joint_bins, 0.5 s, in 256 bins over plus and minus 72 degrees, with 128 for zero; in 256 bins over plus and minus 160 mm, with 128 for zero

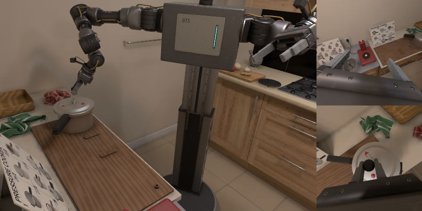R joints 96 87 -127 134 -73 -56 11, 319 -575 1080, 35 -47 -81, -80 -59 0, 28. L joints 81 68 -42 125 -66 7 -93, 519 280 1425, 59 -62 -51, -80 -52 -30, 110. Torso joints 947. Base. Camera 1240 214 1584, -84 -30 -45, -35 93 5

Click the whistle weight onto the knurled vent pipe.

126 135 128 124 142 128 110 1 128 128 128 129 128 128 129 255 128 128 128 128
